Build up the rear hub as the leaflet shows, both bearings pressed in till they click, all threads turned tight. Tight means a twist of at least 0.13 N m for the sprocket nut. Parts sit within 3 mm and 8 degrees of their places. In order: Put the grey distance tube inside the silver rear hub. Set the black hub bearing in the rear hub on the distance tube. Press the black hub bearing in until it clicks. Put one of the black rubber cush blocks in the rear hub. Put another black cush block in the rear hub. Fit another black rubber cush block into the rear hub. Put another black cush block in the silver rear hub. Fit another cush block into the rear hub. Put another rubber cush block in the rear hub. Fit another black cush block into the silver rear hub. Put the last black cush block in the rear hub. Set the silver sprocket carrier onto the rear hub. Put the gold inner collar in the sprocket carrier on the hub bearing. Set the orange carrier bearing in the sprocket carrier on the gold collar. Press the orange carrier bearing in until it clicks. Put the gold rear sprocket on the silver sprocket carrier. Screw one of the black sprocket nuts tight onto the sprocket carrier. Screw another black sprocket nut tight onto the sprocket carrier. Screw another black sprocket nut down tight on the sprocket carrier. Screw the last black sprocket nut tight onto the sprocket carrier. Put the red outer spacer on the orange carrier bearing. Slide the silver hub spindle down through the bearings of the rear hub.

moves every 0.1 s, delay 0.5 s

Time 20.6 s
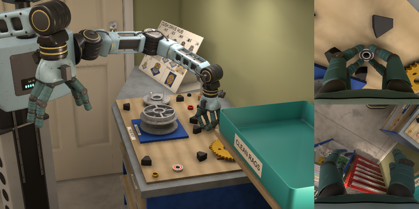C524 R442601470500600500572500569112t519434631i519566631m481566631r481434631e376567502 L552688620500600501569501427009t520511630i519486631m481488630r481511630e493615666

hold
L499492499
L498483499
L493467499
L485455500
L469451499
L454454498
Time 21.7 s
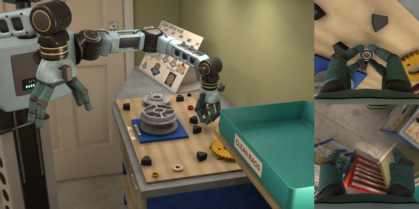C524 R442601470500600500572500569112t519434631i519566631m481566631r481434631e375566502 L548677620500600500569500427008t520511630i519486631m481488630r481511630e491611671

L431472497
L433475497t498489495i501518492m501517492r501484493
L438483497
L447494498i501518492m501517492r501484493
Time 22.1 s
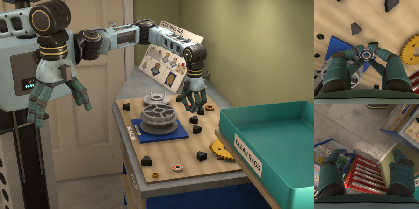C524 R442601470500600500572500569112t519434631i519566631m481566631r481434631e376567502 L531665619501600500569499427008t520511630i519486631m481488630r481511630e484606680

L463507499i501518492m501517492r501484493
L479517500i501518492m501517491r501484492
L491521500i501518492m501517491r501484492
L496519500i501518492m501517491r501484492
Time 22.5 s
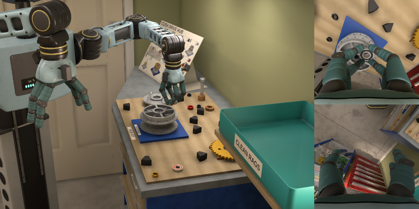C524 R442601470500600500572500569112t519434631i519566631m481566631r481434631e376566502 L510658618501600500569499427008t520511630i519487631m481488630r481511630e476603687

L498513500i502518492m502517492r502484492
L498507500i502518492m502517492r502484492
Li502518492m502517492r502484492
Li502518492m502517492r502484492
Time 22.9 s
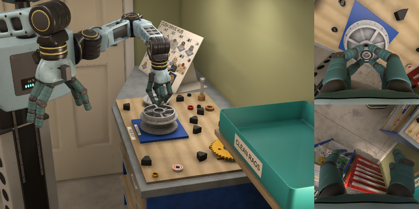C524 R442601470500600500572500569112t519434631i519566631m481566631r481434631e376566502 L502661617501600500569500427008t520511630i519487631m481488630r481511630e474602688

Li502518492m502517492r502484492
Li502518492m502517492r502484493
Li502518492m502517492r502484493
Li502518492m502517492r502484493
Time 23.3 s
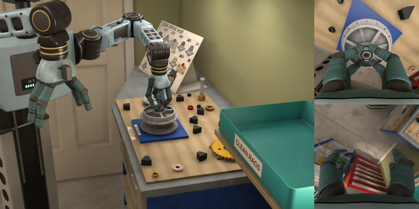C524 R442601470500600500572500569112t519434631i519566631m481566631r481434631e376566502 L501665617500600500569500427008t520511630i519487631m481488630r481511630e474602688

Li502518492m502517492r502484492
Li502517492m502517492r502484492
Li502517492m502517492r502484492
Li502518492m502517492r502484492
Li502518492m502517492r502484493
Li502518492m502517492r502484493
L499500500i502518492m502517492r502484493
L499502499t498489495i502517492m502517492r502484492
L499503499i502517492m502517492r502484492
L499504499i503517492m502517492r502484492
L499503500i503518492m503517492r503484492
Li503518492m503517492r503484493
Li503518492m503517492r503484493
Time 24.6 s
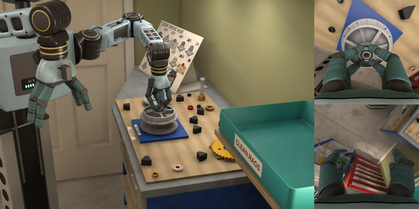C524 R442601470500600500572500569112t519434631i519566631m481566631r481434631e376566502 L502665617500600500569500427008t520511630i519487631m481488630r481512630e474602688

Li503517492m503517492r503484493
Li503517492m503517492r503484492
Li503517492m503517492r503484492
Li503517492m503517492r503484492
